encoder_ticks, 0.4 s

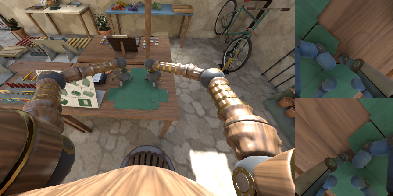R joints 12 76 -98 74 56 -81 -23, 817 -2 818, 33 -20 -92, 1 98 -20, 14, tips 0 1 178, 34 0 132, 0 34 132, -34 0 132. L joints 47 76 -102 91 53 -78 -33, 796 332 818, 29 24 -93, -13 97 21, 14, tips 0 -1 178, 34 0 132, 0 -34 132, -34 0 132. Torso joints 309. Base. Camera 104 8 1542, 56 6 -83, 10 -99 0
2187,2911,930,2892,2682,1124,1783,14,0,1,178,34,0,132,0,34,132,-34,0,132,2582,2917,889,3078,2656,1164,1670,14,0,-1,178,34,0,132,0,-34,132,-34,0,132,309,0,0,2048

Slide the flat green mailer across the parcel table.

2213,2914,920,2950,2685,1112,1811,17,0,-3,181,34,0,132,0,35,132,-34,0,132,2576,2914,890,3102,2655,1147,1693,16,0,1,180,35,0,132,0,-34,132,-34,0,132,308,0,0,2048
